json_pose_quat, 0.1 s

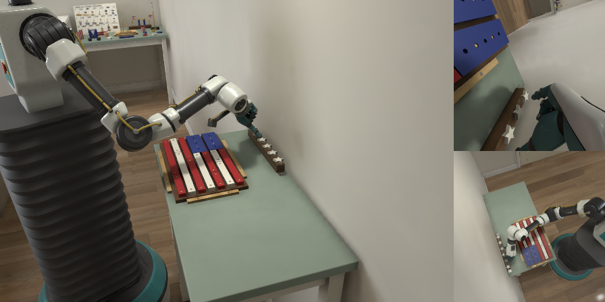R 565 -379 80, 55 -21 -81, 36 93 0, 72, tips 15 -12 123, 16 106 124, 6 44 74, -10 40 66, -21 39 59. Base. Camera -209 -1294 663, 51 71 -49, 80 -60 -4
{"arm": {"position": [0.565, -0.379, 0.080], "rotation": [0.305, 0.173, 0.935, -0.057], "gripper": 0.072, "thumb": [0.015, -0.012, 0.123], "index": [0.016, 0.106, 0.124], "middle": [0.006, 0.044, 0.074], "ring": [-0.010, 0.040, 0.066], "little": [-0.021, 0.039, 0.059]}, "base": [0.000, 0.000, 0.000]}

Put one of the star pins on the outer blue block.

{"arm": {"position": [0.564, -0.386, 0.080], "gripper": 0.050, "thumb": [0.015, 0.004, 0.124], "index": [0.014, 0.088, 0.122], "middle": [0.006, 0.043, 0.074], "ring": [-0.010, 0.040, 0.065], "little": [-0.022, 0.040, 0.059]}}
